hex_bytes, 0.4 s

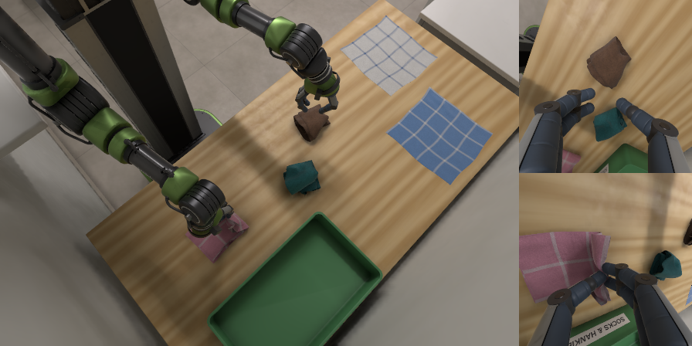R -95 880 185, 29 91 31, 61 -43 67, 0, tips 0 -7 144, 12 4 146, -12 4 147. L 165 807 486, 0 100 0, 95 0 -32, 30, tips 0 24 146, 12 -23 147, -12 -23 146. Base. Camera 1750, 1 94 33, 100 -1 0

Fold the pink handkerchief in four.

8056B57A76AD7EA821FFF8008008008008008008008008007FC7FE7FF800800800C39800800800800800800800800800800800800
